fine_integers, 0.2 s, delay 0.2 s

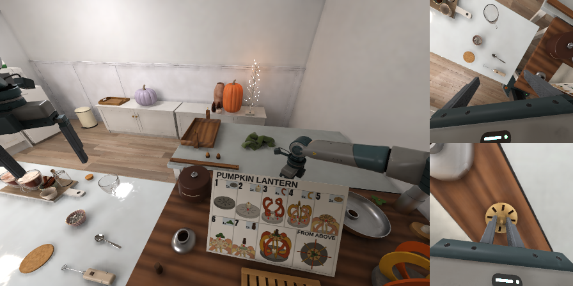R 657 -298 25, 0 0 -100, 70 -71 0, 26. L 419 473 351, 0 0 -100, 48 -88 0, 128. Base. Camera 144 8 636, 82 6 -57, 8 -100 0
65660,-29770,2524,29042,11931,-6,2591,41912,47303,35129,-30403,-7784,-25,12800,0,0,0

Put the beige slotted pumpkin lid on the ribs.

64842,-30859,8648,29039,11937,26,1594,41910,47312,35127,-30400,-7785,-41,12800,10,5,2
